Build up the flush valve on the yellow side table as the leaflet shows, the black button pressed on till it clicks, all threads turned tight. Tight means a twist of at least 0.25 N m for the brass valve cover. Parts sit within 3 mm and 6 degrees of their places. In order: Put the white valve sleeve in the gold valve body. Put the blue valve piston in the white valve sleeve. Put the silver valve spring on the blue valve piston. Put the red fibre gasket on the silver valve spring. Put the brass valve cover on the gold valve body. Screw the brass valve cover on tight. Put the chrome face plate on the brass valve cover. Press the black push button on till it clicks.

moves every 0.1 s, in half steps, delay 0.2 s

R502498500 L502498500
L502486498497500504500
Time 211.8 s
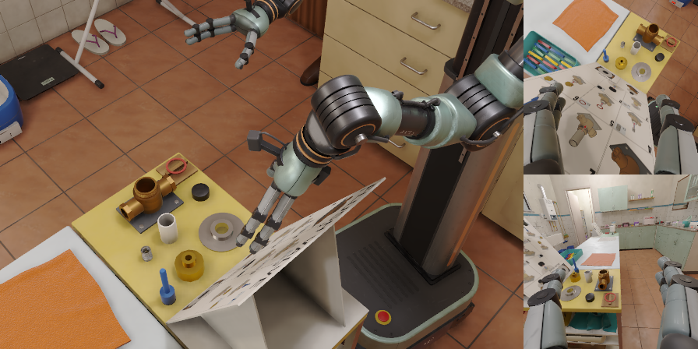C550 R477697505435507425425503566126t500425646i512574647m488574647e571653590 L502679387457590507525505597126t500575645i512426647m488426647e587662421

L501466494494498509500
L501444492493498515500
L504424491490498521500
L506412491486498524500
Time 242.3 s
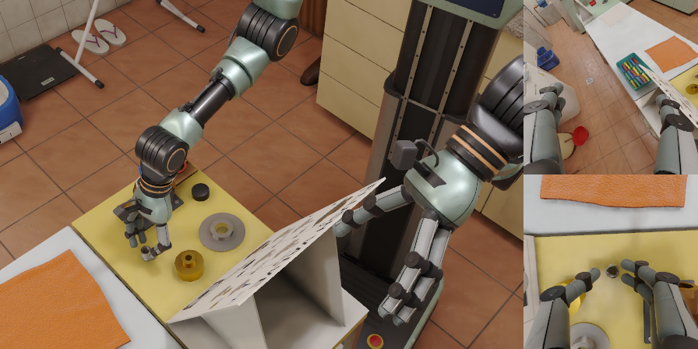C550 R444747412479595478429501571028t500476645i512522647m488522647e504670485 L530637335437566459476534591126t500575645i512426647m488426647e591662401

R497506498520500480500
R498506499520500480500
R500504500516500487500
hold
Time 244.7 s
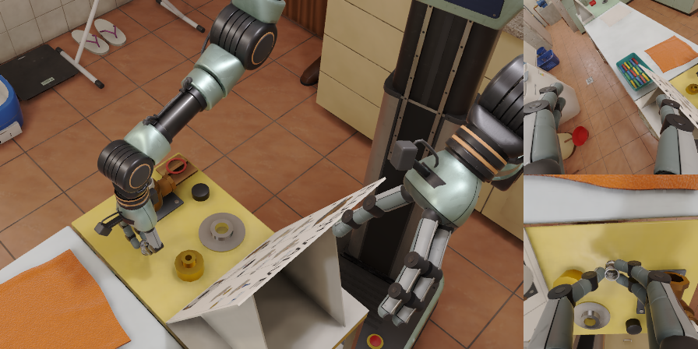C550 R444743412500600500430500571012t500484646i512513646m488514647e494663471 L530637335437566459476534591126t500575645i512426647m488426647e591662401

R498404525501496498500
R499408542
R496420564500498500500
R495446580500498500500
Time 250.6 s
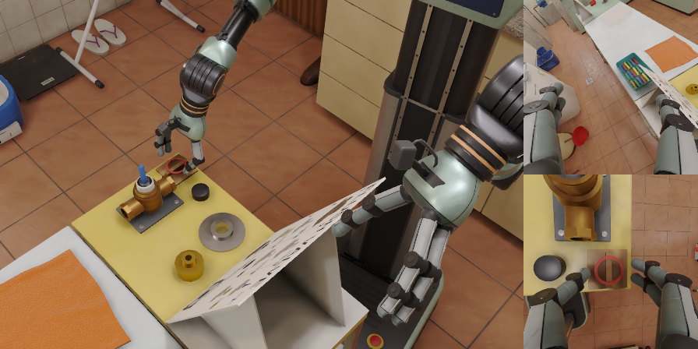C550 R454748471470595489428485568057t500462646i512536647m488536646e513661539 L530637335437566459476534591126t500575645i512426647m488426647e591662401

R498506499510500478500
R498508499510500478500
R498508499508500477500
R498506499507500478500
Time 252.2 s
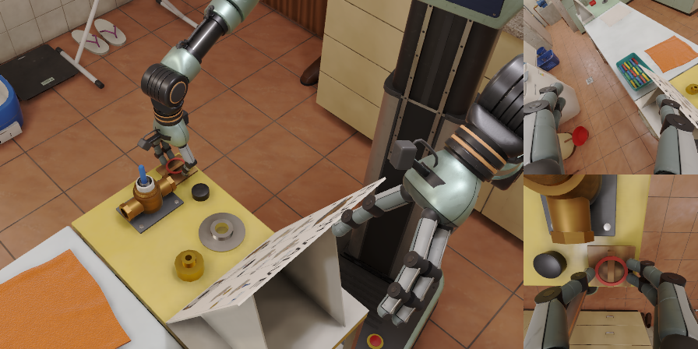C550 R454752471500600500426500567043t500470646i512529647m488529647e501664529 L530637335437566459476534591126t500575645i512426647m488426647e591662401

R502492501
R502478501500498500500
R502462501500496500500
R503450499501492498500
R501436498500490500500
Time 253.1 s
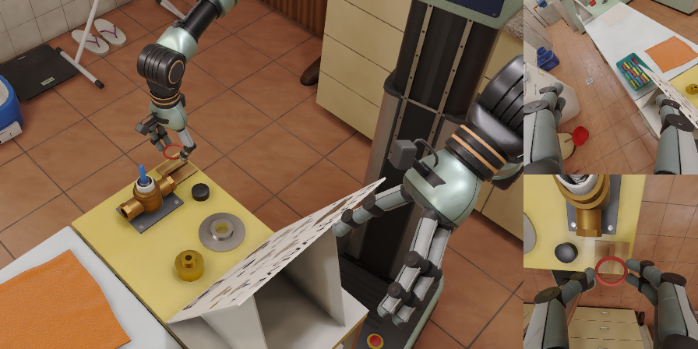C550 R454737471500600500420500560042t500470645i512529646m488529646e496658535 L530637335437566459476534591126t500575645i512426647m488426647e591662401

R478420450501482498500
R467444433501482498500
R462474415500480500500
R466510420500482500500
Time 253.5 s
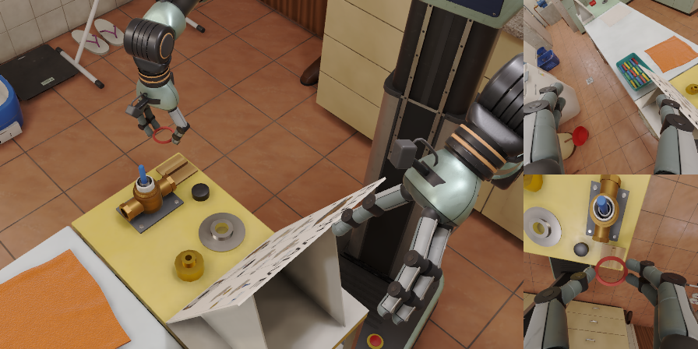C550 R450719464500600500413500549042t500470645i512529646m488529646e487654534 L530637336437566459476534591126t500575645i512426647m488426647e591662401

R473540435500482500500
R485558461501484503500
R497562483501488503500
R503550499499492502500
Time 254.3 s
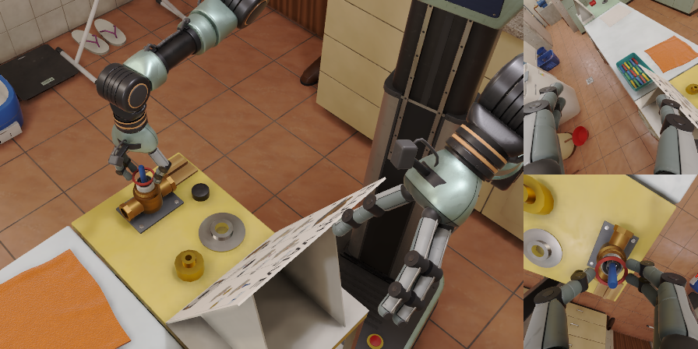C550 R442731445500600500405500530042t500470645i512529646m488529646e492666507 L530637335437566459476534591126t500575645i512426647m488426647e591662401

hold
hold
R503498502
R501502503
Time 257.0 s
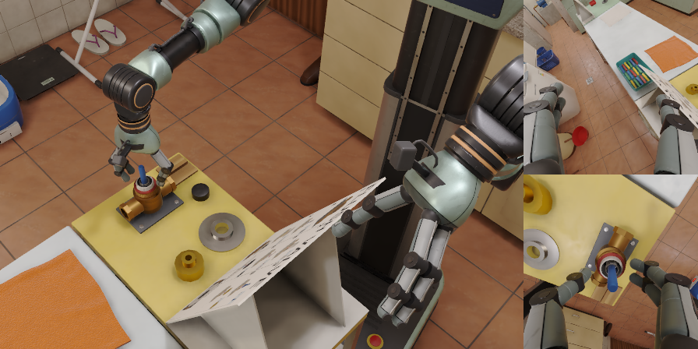C550 R441730445496600495404498527057t500462646i512536647m488536646e492666511 L530637335437566459476534591126t500575645i512426647m488426647e591662401

R556476422479476517500i500501500
R561490413480476520500
R564502413481476521500
R564510413480476523500
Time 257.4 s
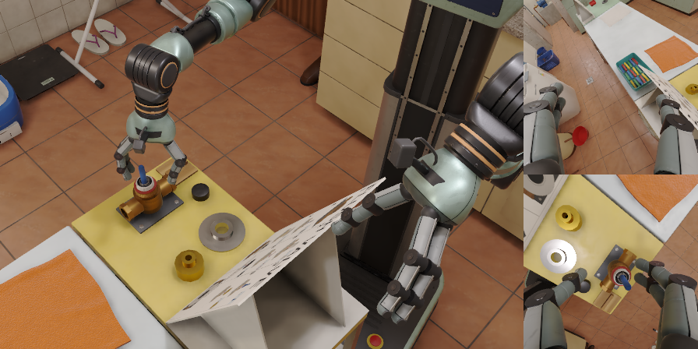C550 R449719434487597479401489511067t500457646i512542647m488542646e499668513 L530637336437566459476534591126t500575645i512426647m488426647e591662401

R559524421482478524500
R550544435485480523500
R540556450486480522500
R525560469485484519500
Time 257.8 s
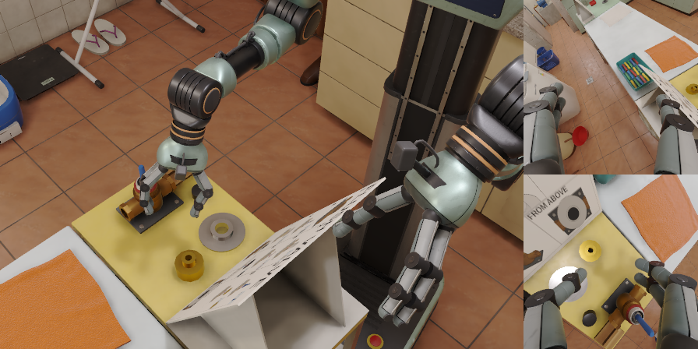C550 R461722415476590464404473496068t500457646i512542647m488542646e521674502 L530637335437566459476534591126t500575645i512426647m488426647e591662401

R513554487490490512500
R504544498
R502526501
R499510502
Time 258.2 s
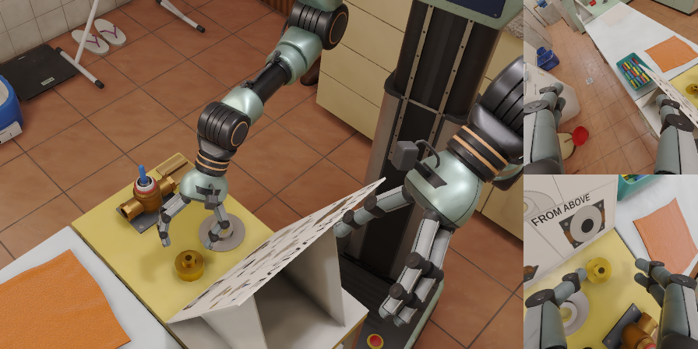C550 R467734407469583453409460488068t500457646i512542647m488542646e531674499 L530637335437566459476534591126t500575645i512426647m488426647e591662401

hold
hold
hold
R502500501503500499500
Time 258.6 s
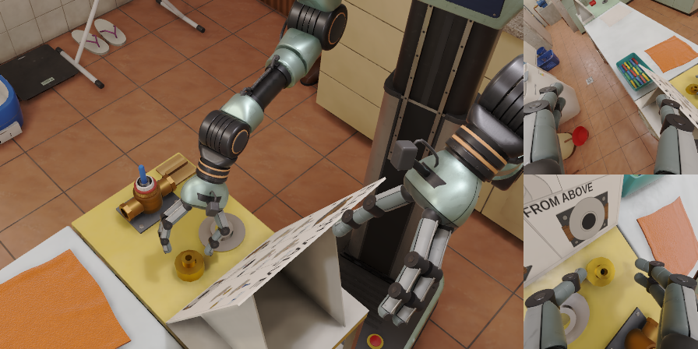C550 R467738406469582452409459488068t500457646i512542647m488542646e530674498 L530637335437566459476534591126t500575645i512426647m488426647e591662401

R502504501507500497500
R500508500509500494500
R500510500512500493500
R500508500512500493500
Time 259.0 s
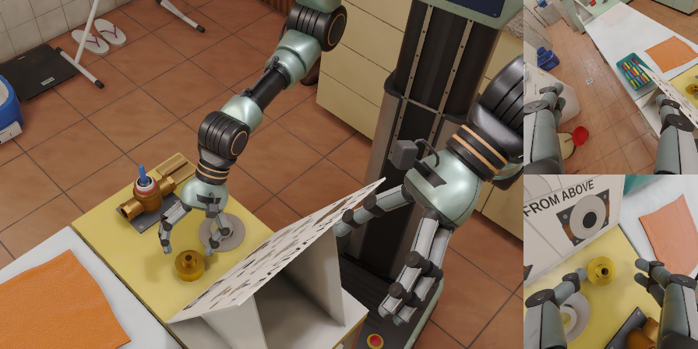C550 R467738406471584455409461487068t500457646i512542647m488542646e530674497 L530637335437566459476534591126t500575645i512426647m488426647e591662401

R500508500513500492500
R500510500513500492500
R500508500512500493500
R502508501512500493500
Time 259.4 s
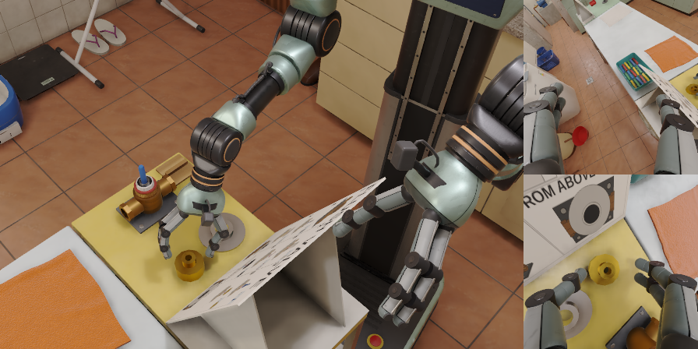C550 R467741406476590463407468484068t500457646i512542647m488542646e527674493 L530637335437566459476534591126t500575645i512426647m488426647e591662401

R503510499510500492500
R501510498510500492500
R500508500512498493500
R498508499512498493500
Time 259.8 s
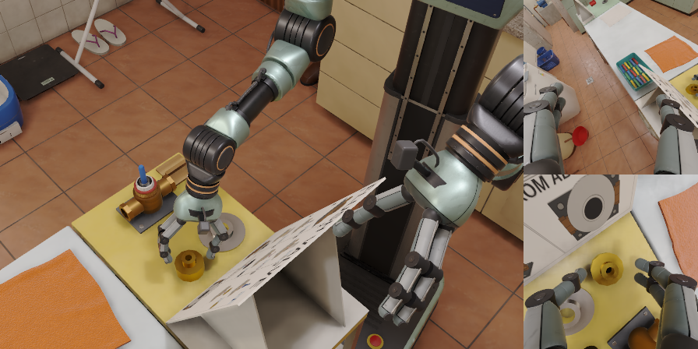C550 R467744406481593470405475482068t500457646i512542647m488542646e524673489 L530637335437566459476534591126t500575645i512426647m488426647e591662401

R500508500512500493500
R502510501512500493500
R500508500512500493500
R500508500512500493500
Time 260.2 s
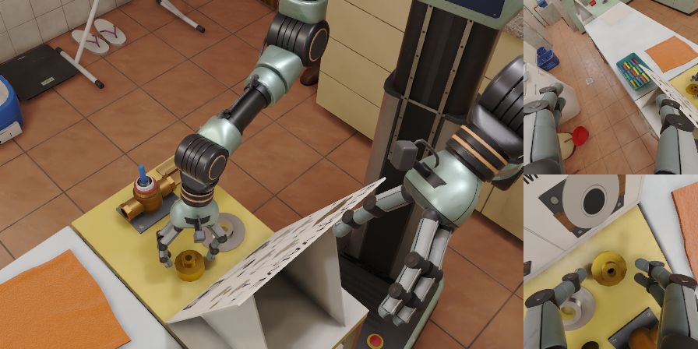C550 R467746406486597478404481479068t500457646i512542647m488542646e520672484 L530637335437566459476534591126t500575645i512426647m488426647e591662401

R500508500512500493500
R500510500510500492500
R500510500510500492500
R500508500512500493500
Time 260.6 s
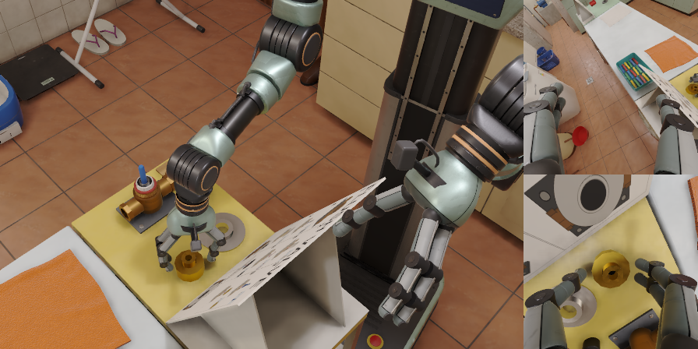C550 R467748406491599487403488478068t500457646i512542647m488542646e516671478 L530637335437566459476534591126t500575645i512426647m488426647e591662401

R500508500512500493500
R500510500512500493500
R500508500512500493500
R500504500509500494500
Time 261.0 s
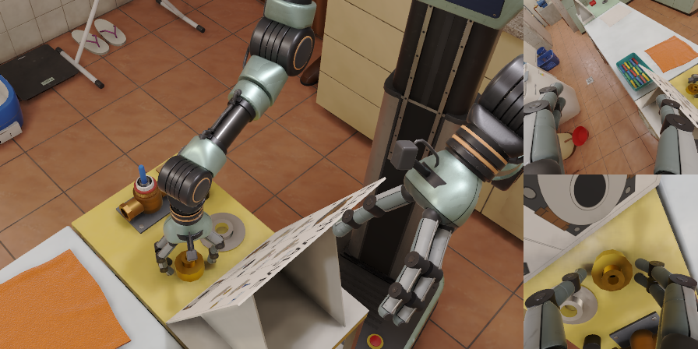C550 R467751406497600495403496477068t500457646i512542647m488542646e512669473 L530637335437566459476534591126t500575645i512426647m488426647e591662401

R502502501
hold
hold
hold
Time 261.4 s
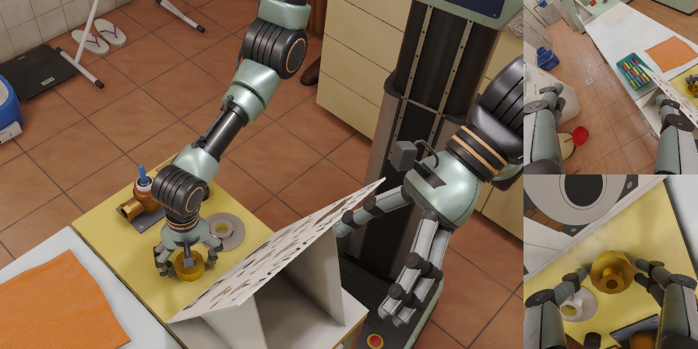C550 R467753406500600500403500477068t500457646i512542647m488542646e508666468 L530637335437566459476534591126t500575645i512426647m488426647e591662401

Rt500508500i500492500m500492500
R499500502t500503500i500498500m500497500
Rt500515498i500489499m500489499
Rt500505500i500495500m500495500
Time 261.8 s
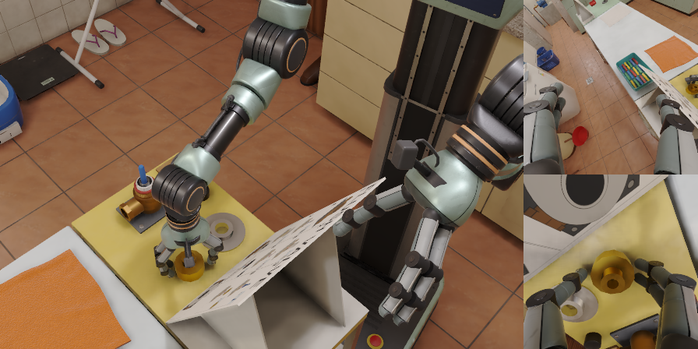C550 R467753406500600500403500477062t500460646i512539647m488539646e508666468 L530637335437566459476534591126t500575645i512426647m488426647e591662401

Rt500505500i500495500m500495500
Rt500506499i500495500m500496500
Rt500521494i500485497m500485497
R502496501t500533488i500475494m500475494
R502484501500498500500t500535486i500472492m500473492
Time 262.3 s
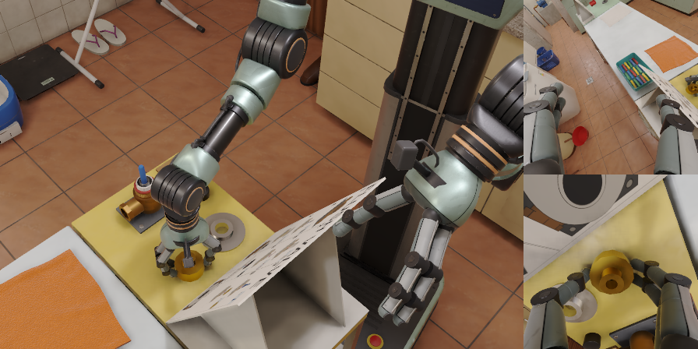C550 R466753406500600500403500477052t500465645i512535647m488534646e508666468 L530637335437566459476534591126t500575645i512426647m488426647e591662401

R502468501500494500500t500535486i500471492m500472492
R501452503499482502500
R499440504499470502500
R497430508500460500500
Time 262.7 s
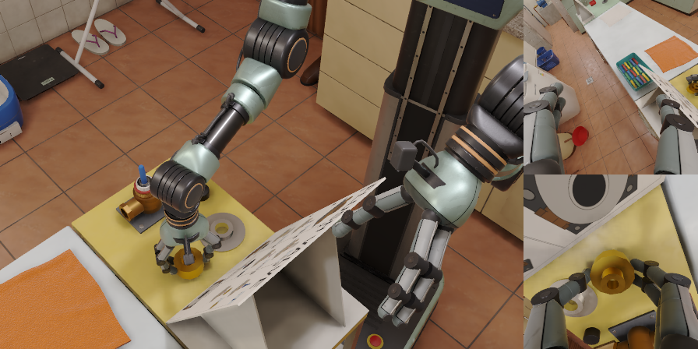C550 R466749406500600500404500473049t500468644i512534646m488533646e509667469 L530637335437566459476534591126t500575645i512426647m488426647e591662401

R495420511500452500500
R490414520500448500500
R483406527500442500500
R475410541501438498500
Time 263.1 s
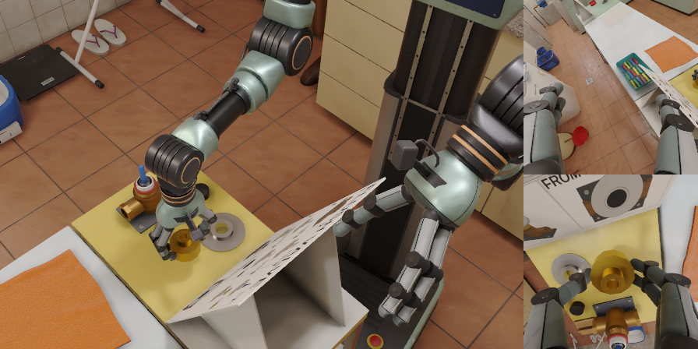C550 R466734408500600500417499445049t500468644i512534646m488533646e511669473 L530637335437566459476534591126t500575645i512426647m488426647e591662401

R467422555501438498500
R457444570500438500500
R451466578500440500500
R447482585502440501500
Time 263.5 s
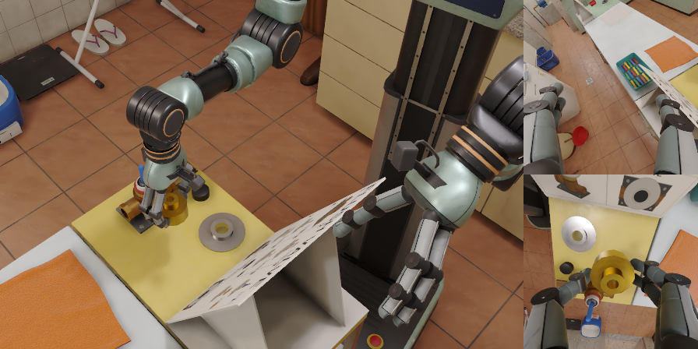C550 R459716417500600499450499414049t500468644i512534646m488533646e507670480 L530637335437566459476534591126t500575645i512426647m488426647e591662401

R446492587502438501500
R449502581500442500500
R456508571500448500500
R468522556500456500500
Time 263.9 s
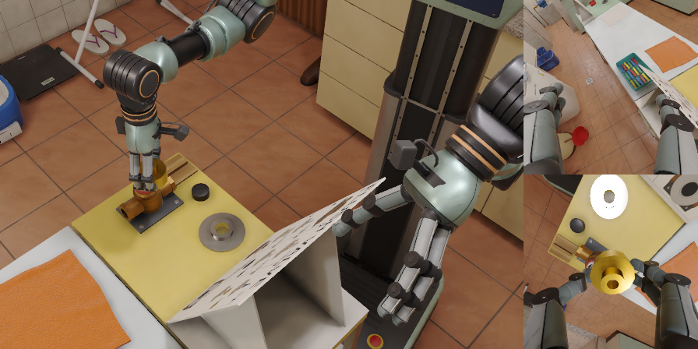C550 R448713435500600500493500400049t500468644i512534646m488533646e494668498 L530637335437566459476534591126t500575645i512426647m488426647e591662401

R481534536500468500500
R492536519500482500500
R498528506
R502514501
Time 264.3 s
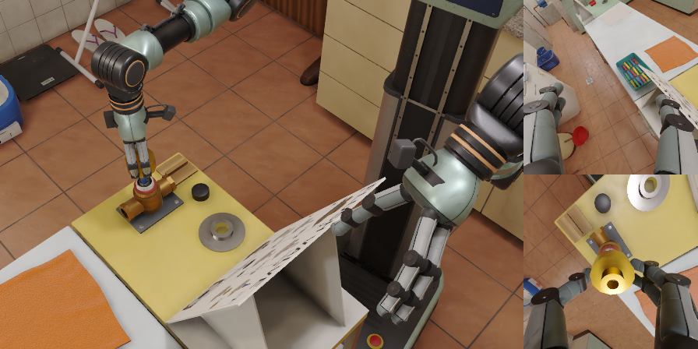C550 R441720446500600500522500403049t500468644i512534646m488533646e488664510 L530637335437566459476534591126t500575645i512426647m488426647e591662401

hold
hold
hold
hold
R504494501
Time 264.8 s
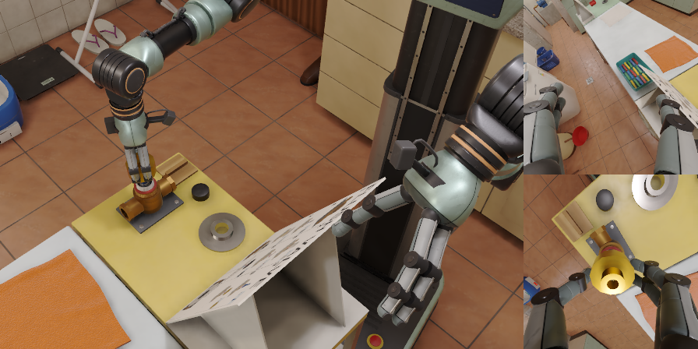C550 R441723446500600500523500403049t500468644i512534646m488533646e489664510 L530637335437566459476534591126t500575645i512426647m488426647e591662401

hold
R503494499
R503496499
hold
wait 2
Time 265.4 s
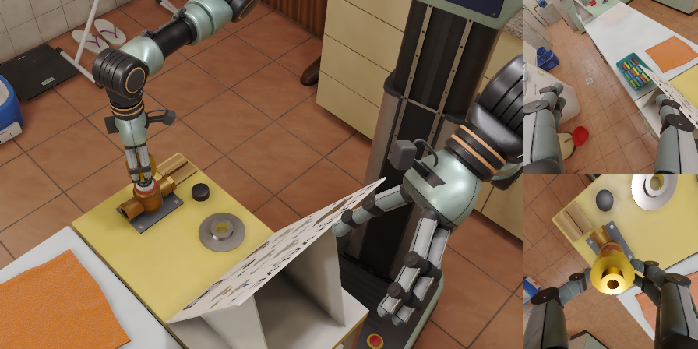C550 R441723446500600500523500403049t500468644i512534646m488533646e489664510 L530637335437566459476534591126t500575645i512426647m488426647e591662401

R503500502
R503504502
R503506502
R503506499
R503508499
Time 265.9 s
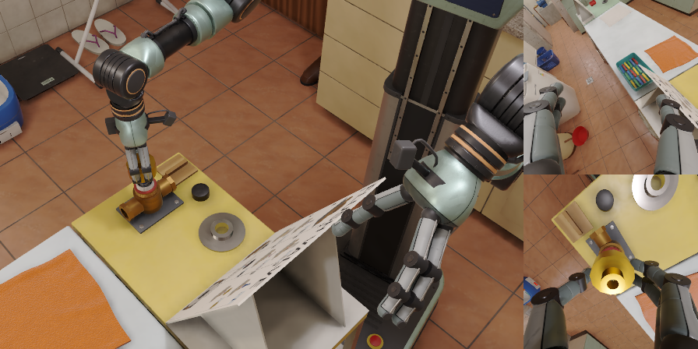C550 R441724446500600500523500403049t500468644i512534646m488533646e489664510 L530637335437566459476534591126t500575645i512426647m488426647e591662401

R503508499
R503506502
R503506502
R502506501
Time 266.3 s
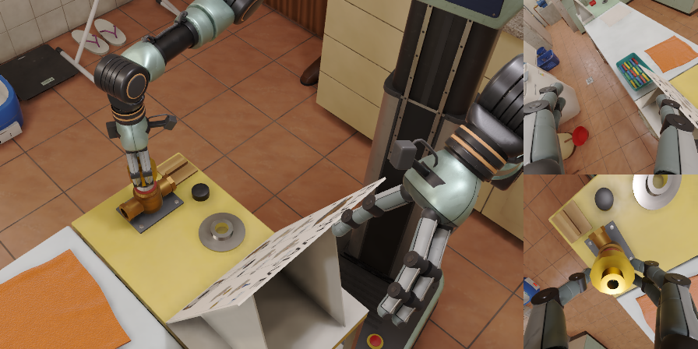C550 R441726446500600500523500403049t500468644i512534646m488533646e490665509 L530637335437566459476534591126t500575645i512426647m488426647e591662401

R502506501t500534487i500470491m500471491
R502506501
R504508501
R503508499
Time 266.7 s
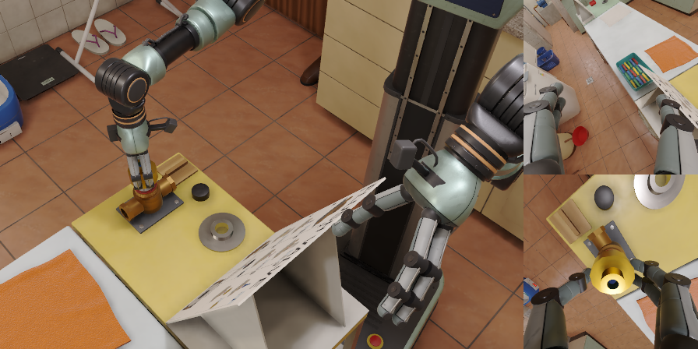C550 R441728446500600500523500403049t500468644i512534646m488533646e491665509 L530637335437566459476534591126t500575645i512426647m488426647e591662401

R503508499
R502506501
R503506502
R503506502
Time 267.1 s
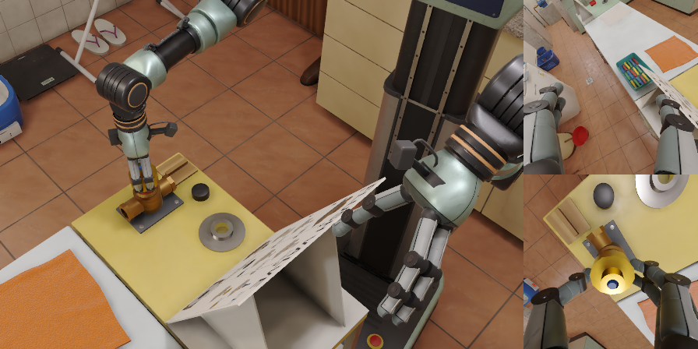C550 R441731446500600500523500403049t500468644i512534646m488533646e491666508 L530637335437566459476534591126t500575645i512426647m488426647e591662401

R503508502
R502508501
R503504499
hold
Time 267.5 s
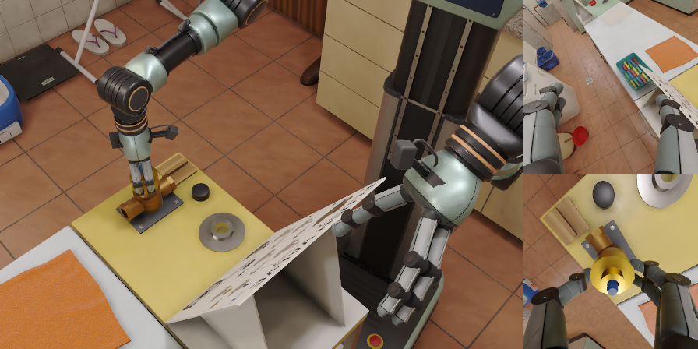C550 R441733446500600500523500403049t500468644i512534646m488533646e492666507 L530637335437566459476534591126t500575645i512426647m488426647e591662401

hold
R503496502500522500500
R504496501502548501500
R504496501502576501500
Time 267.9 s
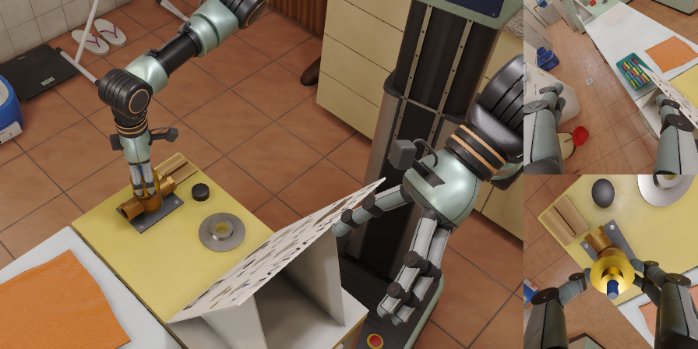C550 R441734446500600499523499403049t500468644i512534646m488533646e492666507 L530637335437566459476534591126t500575645i512426647m488426647e591662401

R504496501500594500500
R504496501500606500500
R504496501500608500500
R504496501500608500500
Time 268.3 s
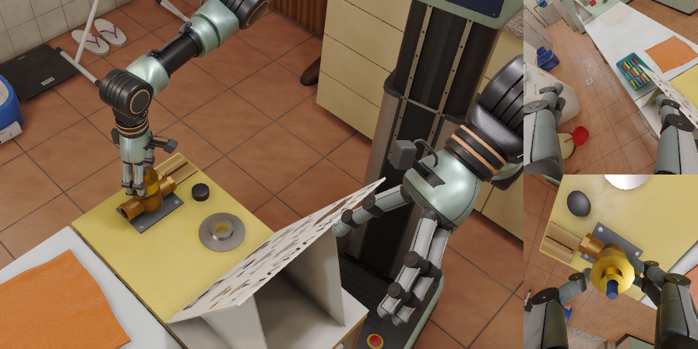C550 R441734446500600500472500404049t500468644i512534646m488533646e492666507 L530637335437566459476534591126t500575645i512426647m488426647e591662401

R503496499501610498500
R504496498501608498500
R503496499500606500500
R503496499500608500500
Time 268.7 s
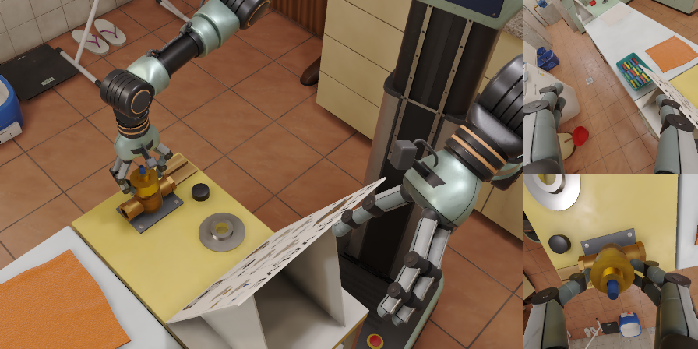C550 R442734446500600500411500454049t500468645i512534646m488533646e492666507 L530637335437566459476534591126t500575645i512426647m488426647e591662401

R501496498501610498500
R501496498501606498500
R501496498500608500500
R501496498500608500500
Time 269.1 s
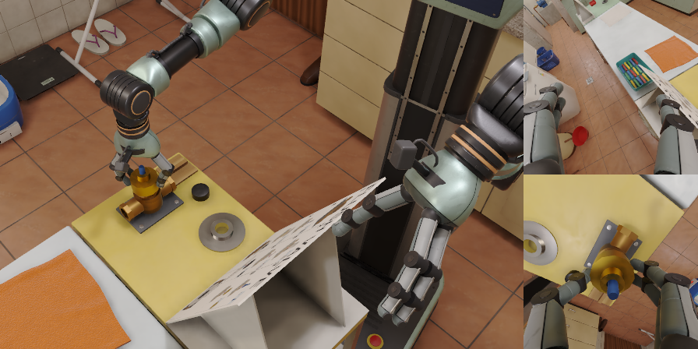C550 R442734445500600500405500532049t500468645i512534646m488533646e493666506 L530637335437566459476534591126t500575645i512426647m488426647e591662401

R500496500500606500500
R500496500500608500500
R500496500500610500500
R500496500500608500500
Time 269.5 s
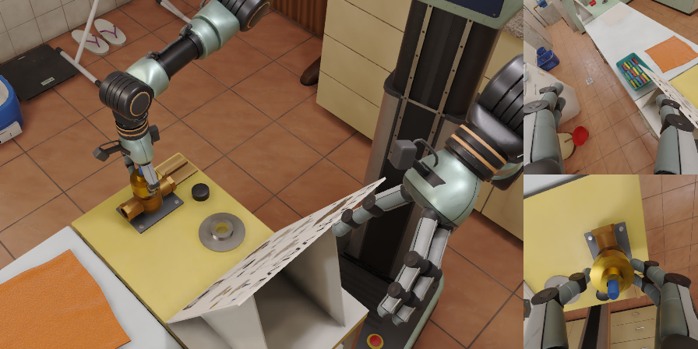C550 R442735445500600500456500590049t500468645i512534646m488533646e493666505 L530637335437566459476534591126t500575645i512426647m488426647e591662401

R501496503500600500500
R501496503500564500500
R502496501500522500500
hold
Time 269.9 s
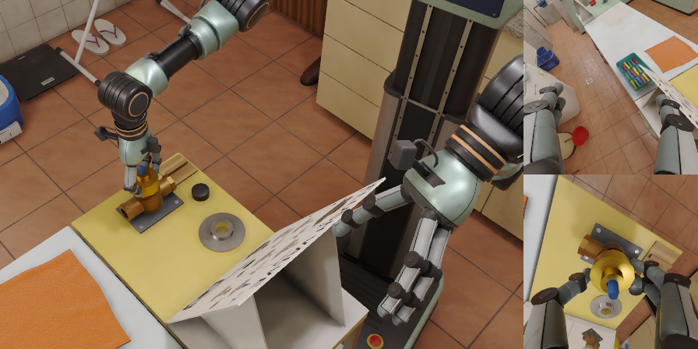C550 R441735445500600501534499594049t500468645i512534646m488533646e492666505 L530637335437566459476534591126t500575645i512426647m488426647e591662401

hold
R502498501499496502500t500526492i500477494m500478494
R502498501499494502500t500509498i500492499m500492499
R502498501500492500500t500499500i500501500m500501500
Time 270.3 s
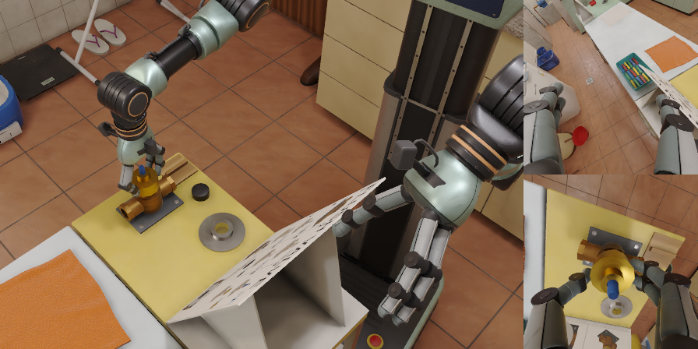C550 R441735445501600501543499590049t500468645i512534646m488533646e492666505 L530637335437566459476534591126t500575645i512426647m488426647e591662401

R502498501500484500500t500498500i500502500m500502500
R503498499500448500500t500497500i500503500m500503500
R504498501500412500500t500497500i500503500m500504500
R503498502499394502500i500503500
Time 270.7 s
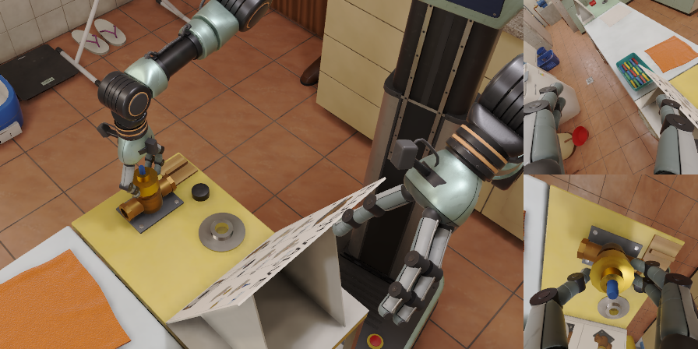C550 R441735445500600501536499593053t500465645i512536646m488535646e492666505 L530637335437566459476534591126t500575645i512426647m488426647e591662401

R503498502497388501500t500498500i500501500
R503498502500388500500t500498500
R505498503500390500500
R505498503500388500500
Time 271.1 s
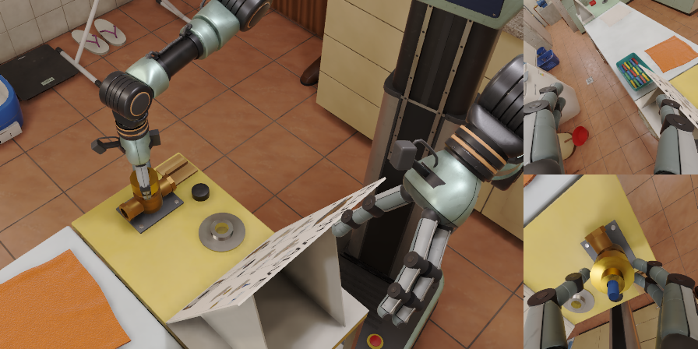C550 R441735445500600500464500593059t500463645i512539646m488538646e493666506 L530637335437566459476534591126t500575645i512426647m488426647e591662401

R503498502500390500500t500499501
R503498502500390500500
R503498502500390500500
R502498504500386500500
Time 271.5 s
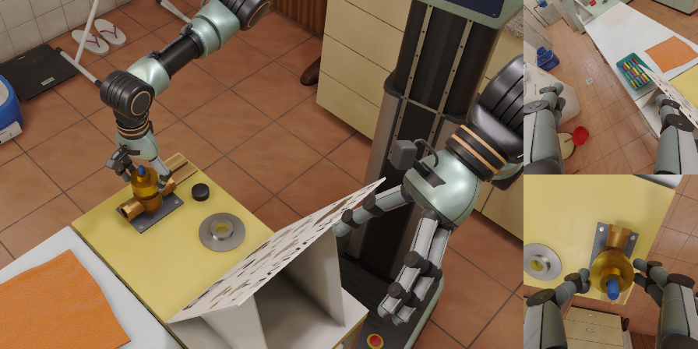C550 R442735445500600500407500537061t500461645i512539646m488539646e493666506 L530637335437566459476534591126t500575645i512426647m488426647e591662401

R501498503500390500500
R501498503500390500500
R501496503500388500500
R501498503500388500500
